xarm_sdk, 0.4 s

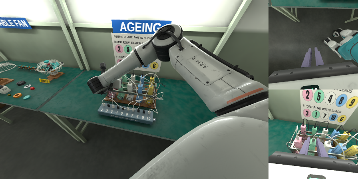R 629 -210 191, 62 -58 -53, -68 -74 0, 28. L 330 292 341, 0 0 -100, -56 -83 0, 14. Base. Head -31 42. Camera 142 -43 564, 63 -39 -67, -52 -85 0
right.set_servo_cartesian([629.0, -210.2, 191.4, 179.7, -58.2, -42.4])
right.set_gripper_position(187)
left.set_servo_cartesian([329.5, 291.9, 340.8, -180.0, -0.2, -33.8])
left.set_gripper_position(96)
base.move(0.0, 0.0, 0.0)
head.move(-31.3, 42.1)

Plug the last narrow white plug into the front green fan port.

right.set_servo_cartesian([620.6, -203.4, 199.0, 179.8, -58.2, -42.4])
left.set_servo_cartesian([329.4, 291.8, 340.7, -180.0, -0.1, -33.8])
base.move(0.1, 0.0, 0.0)
